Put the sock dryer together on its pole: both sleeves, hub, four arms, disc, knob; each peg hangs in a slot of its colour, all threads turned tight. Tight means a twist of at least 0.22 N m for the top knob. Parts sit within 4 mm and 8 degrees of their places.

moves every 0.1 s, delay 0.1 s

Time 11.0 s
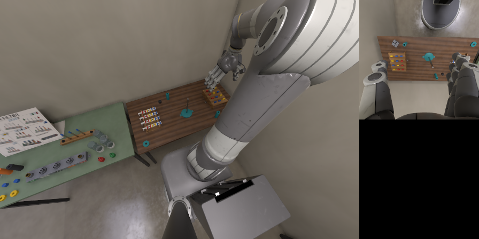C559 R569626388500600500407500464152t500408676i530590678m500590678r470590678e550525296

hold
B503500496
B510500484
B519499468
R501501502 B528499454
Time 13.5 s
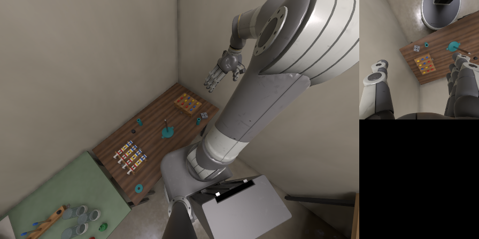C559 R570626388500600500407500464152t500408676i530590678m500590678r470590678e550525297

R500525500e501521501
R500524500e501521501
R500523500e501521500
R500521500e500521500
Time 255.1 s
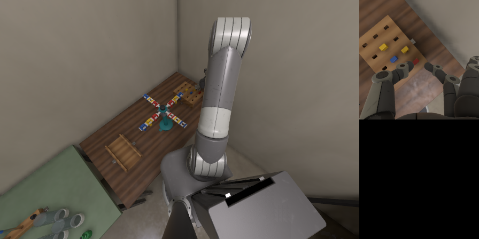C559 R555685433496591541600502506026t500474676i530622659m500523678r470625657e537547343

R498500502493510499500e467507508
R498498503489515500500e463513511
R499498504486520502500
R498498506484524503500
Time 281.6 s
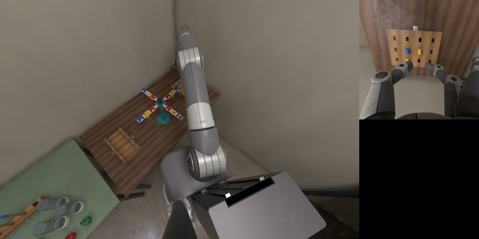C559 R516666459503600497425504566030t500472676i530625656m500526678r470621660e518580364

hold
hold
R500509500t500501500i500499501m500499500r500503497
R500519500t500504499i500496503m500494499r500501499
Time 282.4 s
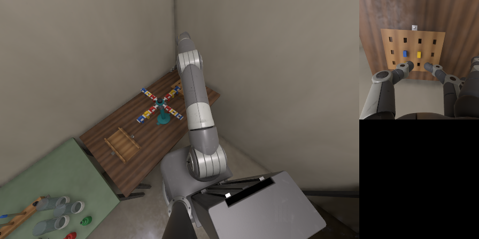C559 R516679459503600497425504566022t500476675i530622659m500521677r470620661e517585367

R500522499t500498501r500505496
R501515500r500505496
R500508500
Rr500503497
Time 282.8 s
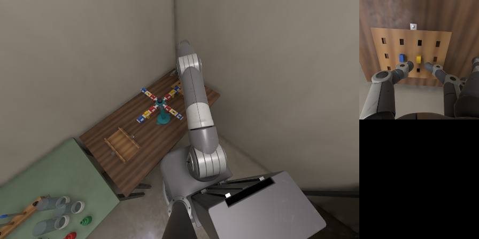C559 R516688459503600497425504566027t500474676i530624657m500524678r470623659e517589368

hold
hold
R501503500
R501507500
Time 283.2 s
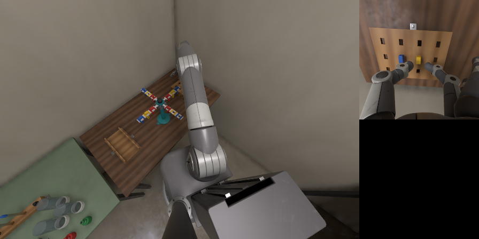C559 R516689459503600497425504566027t500474676i530624657m500524678r470625657e517589368

R501511500
R501513500
R500513499
R500512499
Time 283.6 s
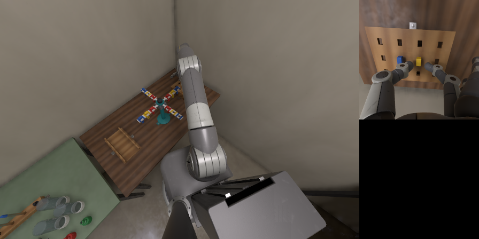C559 R516694459503600497425504566027t500474676i530624657m500524678r470625657e518591368

R500509500
R501506500
hold
hold
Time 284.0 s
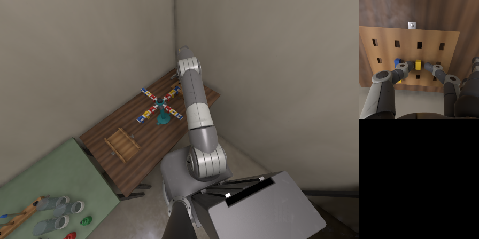C559 R516697459503600497425504566026t500474676i530624657m500523678r470625657e518592369

Rt500505500m500496500
hold
Rt500505500m500496500
Rt500505500m500496500
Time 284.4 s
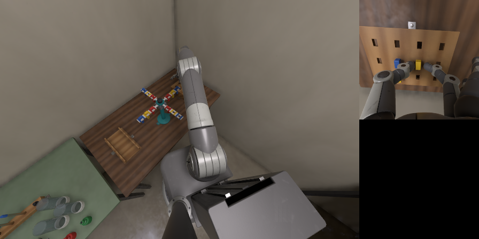C559 R516697459502600497425503566019t500478676i530624657m500521678r470625657e518592369

Rt500505500m500496500
Rt500505500m500496500
Rt500505500m500496501
Rt500501500m500496501
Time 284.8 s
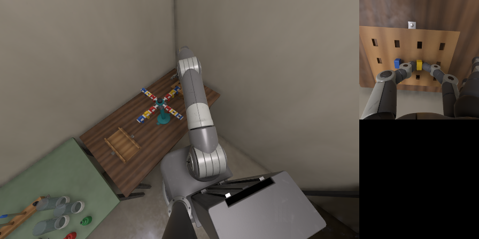C559 R516697459502600497425504566012t500482676i530624657m500518678r470625657e518592369

Rt500504498i500500501m500495498r500499501
Rt500512495i500497503m500482492r500494505
Rt500520491i500493506m500472485r500493506
Rt500521490i500493506m500470485r500492506
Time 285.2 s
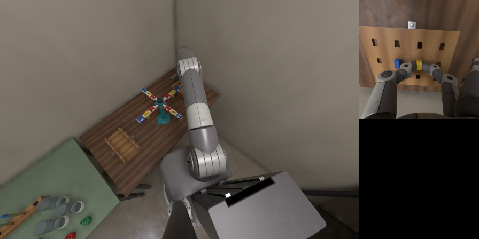C559 R516697459503600497425504566008t500484675i530622659m500515677r470620660e518592369

R500495500501500500500t500522490i500492506m500469484r500492506
R500483500502500502500t500521490i500492506r500492506
R500468499503500503500i500492506r500492505
R501457499503500503500i500492505r500492505
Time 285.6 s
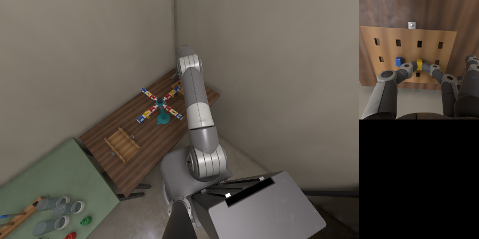C559 R516690459500600500425500566007t500485675i530612667m500515677r470611667e519585367

R494452493503505503500i500492505r500492505
R481453482502514503500i500492505r500492505
R469458472501521502500i500492505r500492505
R462465467500525501500i500492504r500492504
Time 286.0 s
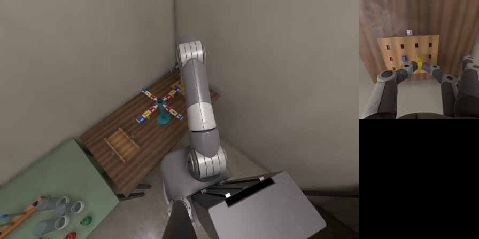C559 R509670452497600505438494579007t500485675i530603672m500515677r470602673e515566357

R460470464500528500500
R459472463499529499500
R458473463499530500500i500496501r500497501
R457474463499531500500e471479465
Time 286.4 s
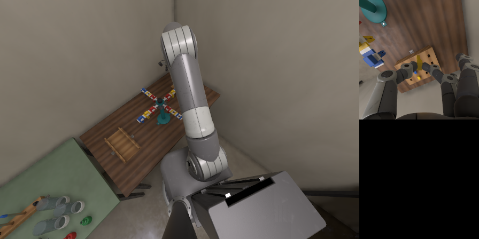C559 R491657436498600506478493597007t500485675i530597675m500515677r470596676e504551341

R458473463499531500500e472482465
R457473463499531500500
R457474463499530500500
R457475463499529500500
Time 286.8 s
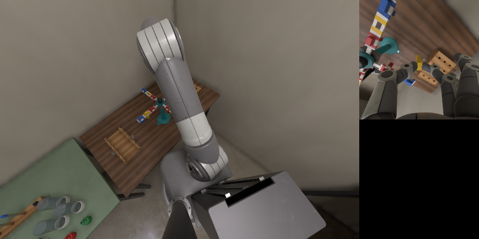C559 R472645420501600506526494596007t500485675i530594676m500515677r470594676e493544324

R458476464499527500500
R461480465499524500500
R465488470499519500500
R472500476499514499500
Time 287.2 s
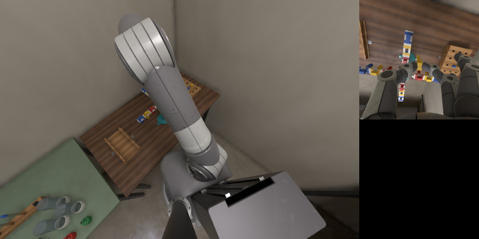C559 R455637405502600506559494581007t500485675i530594676m500515677r470594676e488540313

R482511485499510499500
R493516494
R499513499
R500506500
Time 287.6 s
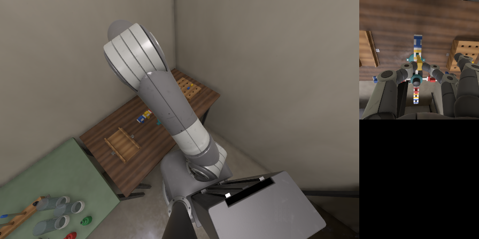C559 R450642400504600504566494575007t500485675i530594676m500515677r470594676e484541311

hold
R500500500
hold
R500502500
R500504498502499499500
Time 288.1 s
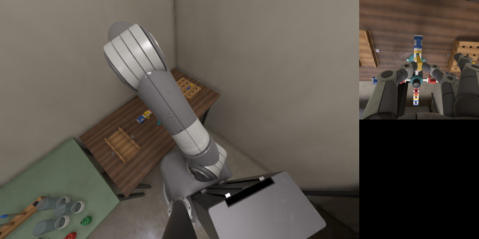C559 R450643400504600505566494575007t500485675i530594676m500515677r470594676e484542311

R500506498502499498500
R499507499
R499509500
R500510500
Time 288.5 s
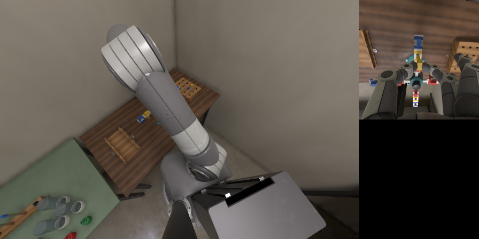C559 R450646400505600506565492576007t500485675i530594676m500515677r470594676e483542311

R501513500
R500517500
R500519500
R500519500
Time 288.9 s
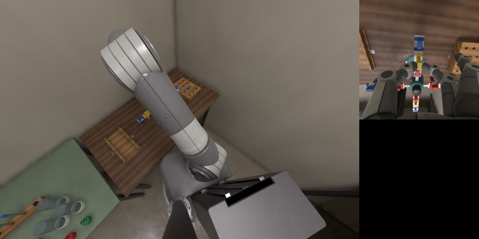C559 R450653400506600506565492576007t500485675i530594676m500515677r470594676e481544312

R500516499
R500511499
R500507500
R500504500
